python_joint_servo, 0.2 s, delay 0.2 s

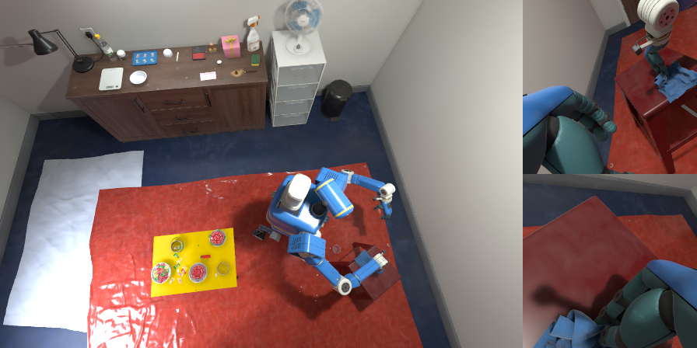R joints 59 31 -66 78 46 -82 89, 616 -78 10, -24 14 -96, 82 -49 -28, 0, tips 8 37 124, 21 43 123, 4 52 127. L joints 18 39 9 122 65 -98 5, 486 243 207, -10 -18 -98, -87 50 0, 52, tips 15 -13 124, 21 -80 125, 4 -80 125. Torso joints 272. Base. Camera -135 -396 1821, -15 32 -94, 90 43 0
right.servo_j([1.030, 0.533, -1.151, 1.353, 0.795, -1.437, 1.556])
right.gripper.move(0.000)
right.move_thumb(0.008, 0.037, 0.124)
right.move_index(0.021, 0.043, 0.123)
right.move_middle(0.004, 0.052, 0.127)
left.servo_j([0.316, 0.685, 0.149, 2.126, 1.142, -1.711, 0.096])
left.gripper.move(0.052)
left.move_thumb(0.015, -0.013, 0.124)
left.move_index(0.021, -0.080, 0.125)
left.move_middle(0.004, -0.080, 0.125)
torso.move(0.272)
base.move(0.000, 0.000, 0.000)

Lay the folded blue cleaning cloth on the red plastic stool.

right.servo_j([1.068, 0.490, -1.121, 1.089, 0.828, -1.319, 1.375])
right.move_thumb(0.020, 0.075, 0.104)
right.move_index(0.018, 0.024, 0.111)
right.move_middle(0.005, 0.036, 0.118)
left.move_index(0.021, -0.080, 0.126)
